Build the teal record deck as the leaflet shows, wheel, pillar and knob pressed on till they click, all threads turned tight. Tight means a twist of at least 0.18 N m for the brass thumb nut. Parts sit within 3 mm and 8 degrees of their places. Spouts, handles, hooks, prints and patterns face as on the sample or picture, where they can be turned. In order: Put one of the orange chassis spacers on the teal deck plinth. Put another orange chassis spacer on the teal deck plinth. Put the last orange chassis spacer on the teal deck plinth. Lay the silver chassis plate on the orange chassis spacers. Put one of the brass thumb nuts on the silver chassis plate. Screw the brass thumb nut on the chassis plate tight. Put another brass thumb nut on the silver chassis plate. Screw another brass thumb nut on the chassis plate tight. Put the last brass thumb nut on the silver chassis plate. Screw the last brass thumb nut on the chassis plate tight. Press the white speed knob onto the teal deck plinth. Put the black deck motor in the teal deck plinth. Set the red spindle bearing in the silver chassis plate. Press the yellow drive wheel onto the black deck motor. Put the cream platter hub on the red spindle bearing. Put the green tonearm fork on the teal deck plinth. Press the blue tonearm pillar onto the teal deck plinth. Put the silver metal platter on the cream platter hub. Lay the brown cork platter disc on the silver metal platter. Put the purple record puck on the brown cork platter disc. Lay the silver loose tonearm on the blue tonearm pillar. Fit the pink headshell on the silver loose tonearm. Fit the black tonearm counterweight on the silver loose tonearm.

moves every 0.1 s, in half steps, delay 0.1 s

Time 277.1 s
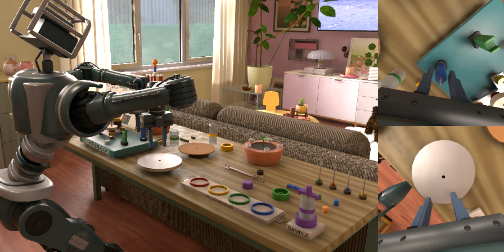C515 R471614599501600500595499532040e494549528 L448616667500600499402500518032e379556696

L470440473502456499500
L456460460502436499500
L446480453500424500500
L443494449498422501500e478474504
L445502451499426502500
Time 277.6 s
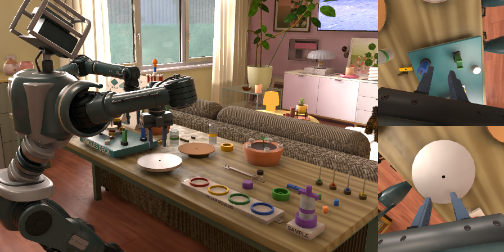C515 R471614599501600500595499532040e494549528 L436607656501600500409501459032e373547698

L460518465501444502500
L476530482500464500500
L490522492498482501500
L497508497
hold
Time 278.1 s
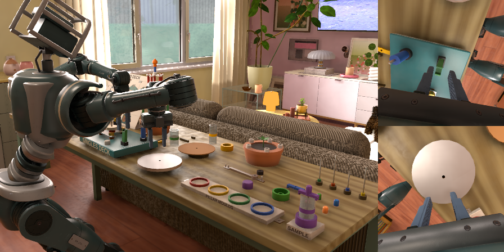C515 R471614599501600500595499532040e494549528 L429611650501600500425501434032e372547698

hold
L502516501
L502532501
L501534502502500501500
L500528500
L500522500
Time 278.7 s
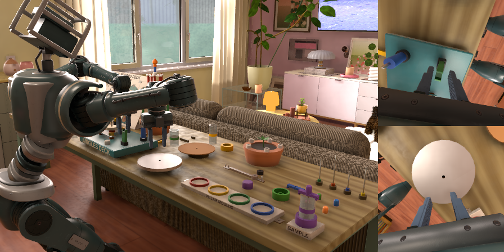C515 R471614599501600500595499532040e494549528 L430617651500600501425501434032e374550698

L500516500
L500508500
hold
hold
L500500500500500500468
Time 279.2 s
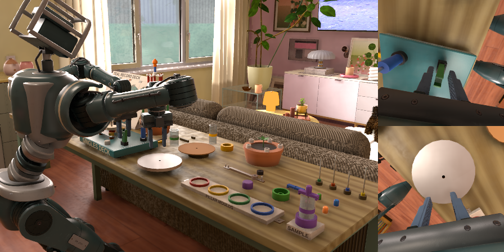C515 R471614599501600500595499532040e494549528 L430620651500600501425501434032e374552698

hold
hold
hold
hold
hold
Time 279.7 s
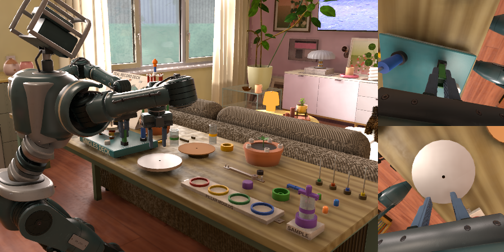C515 R471614599501600500595499532040e494549528 L430620651500600501425501434012e374552698

hold
L500502500
L500504500
L500508500
L500512500
L500514500498500501500
L500518500
L500520500
L500524500
L500526500
L500528500
L500530500
L501502502
hold
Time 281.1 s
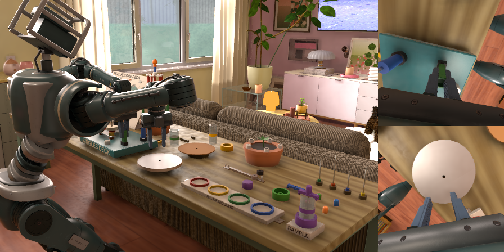C515 R471614599501600500595499532040e494549528 L430620651500600501425500434012e374552698

hold
hold
hold
hold
L500502500500500500538
R500502500
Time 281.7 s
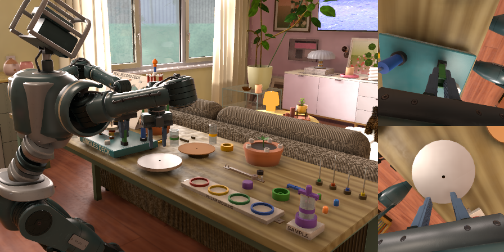C515 R471614599501600500595499532040e494549528 L430620651500600500425500434013e374552698

hold
hold
hold
hold
hold
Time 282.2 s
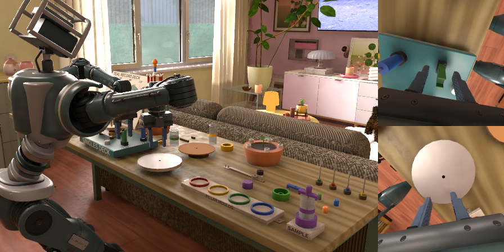C515 R471614599501600500595499532040e494549528 L430621651500600500425500434050e374552698

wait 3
R510504491500536500530 L500474500500500500520
R519510485500574500500 L500448500500496500500
R520510482500586500500 L505430496502476499500
R519510485500586500500e495502481 L511426493500454500500
R517508487500586500500 L522440482500434500500
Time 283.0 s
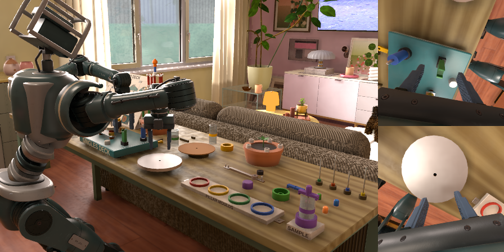C515 R474616596501600500598499480065e494550524 L430608650500600501434501425070e373545697

R515508488500586500500 L536462472500422500500
R515510488500586500500 L543480468500416500500
R515508488500586500500 L545492467500414500500e543472461
R513508488500586500500e495502483 L543498468500416500500
R513508488500586500500e495500489 L541498468502416499500
